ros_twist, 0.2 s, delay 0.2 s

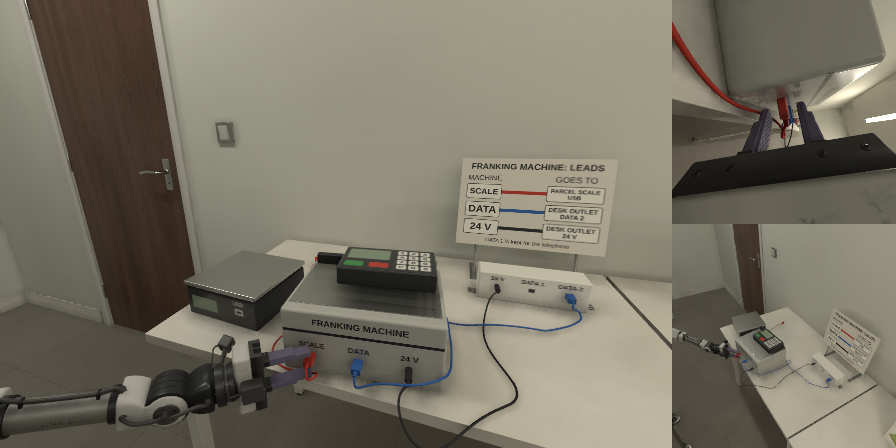R 696 -183 42, 58 -82 0, 0 0 100, 36. Base. Camera 255 -381 455, 92 27 -30, 27 -96 -2

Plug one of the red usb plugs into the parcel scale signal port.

twist: {linear: {x: -0.005, y: -0.007, z: 0.001}, angular: {x: 1.14, y: 0.04, z: -0.08}}
gripper: {position: 0.044}
cmd_vel: {linear: {x: 0.000, y: 0.000}, angular: {z: 0.00}}
